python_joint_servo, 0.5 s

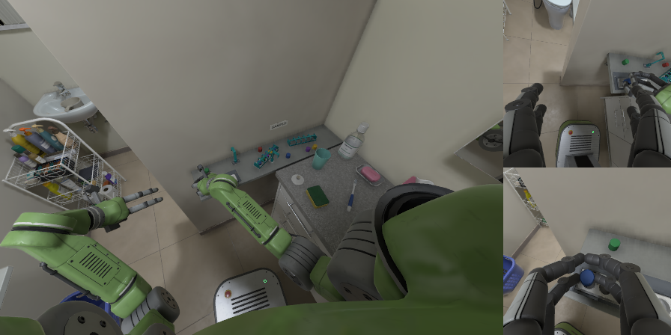R joints -31 -28 69 60 16 -63 109, 555 82 972, 64 36 -68, 49 -87 0, 0, tips 18 -9 142, 18 4 140, -18 16 145, -18 -18 145. L joints 33 -15 38 118 149 153 -156, 449 289 1077, 55 -25 -80, 8 -94 34, 126, tips 18 74 147, 18 -74 147, -18 -74 147, -18 74 147. Torso joints 782. Base. Head -16 53. Camera 104 -19 1620, 58 -17 -80, -28 -96 0
right.servo_j([-0.540, -0.494, 1.210, 1.055, 0.275, -1.102, 1.898])
right.gripper.move(0.000)
right.move_thumb(0.018, -0.009, 0.142)
right.move_index(0.018, 0.004, 0.140)
right.move_middle(-0.018, 0.016, 0.145)
right.move_ring(-0.018, -0.018, 0.145)
left.servo_j([0.584, -0.265, 0.667, 2.057, 2.607, 2.673, -2.722])
left.gripper.move(0.126)
left.move_thumb(0.018, 0.074, 0.147)
left.move_index(0.018, -0.074, 0.147)
left.move_middle(-0.018, -0.074, 0.147)
left.move_ring(-0.018, 0.074, 0.147)
torso.move(0.782)
base.move(0.000, 0.000, 0.000)
head.move(-0.280, 0.924)

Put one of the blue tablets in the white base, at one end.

right.servo_j([-0.536, -0.490, 1.207, 1.051, 0.288, -1.099, 1.880])
right.move_thumb(0.018, 0.002, 0.136)
right.move_index(0.018, -0.011, 0.130)
right.move_middle(-0.018, -0.014, 0.129)
right.move_ring(-0.018, 0.012, 0.130)
